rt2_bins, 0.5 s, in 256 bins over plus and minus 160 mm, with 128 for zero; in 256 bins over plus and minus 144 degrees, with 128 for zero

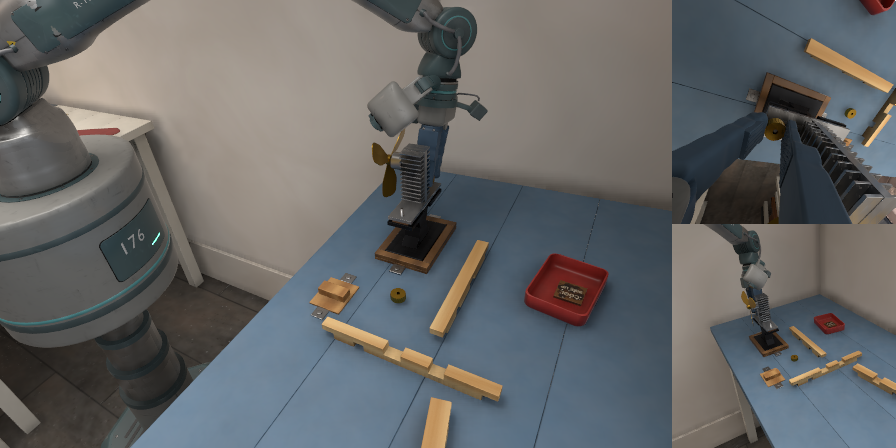R 663 207 921, -12 -22 -97, -21 -95 24, 22. Base. Camera 733 -509 1340, -28 77 -58, 96 25 -12

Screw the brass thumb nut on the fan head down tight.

0 122 134 128 127 126 73 229 128 128 128
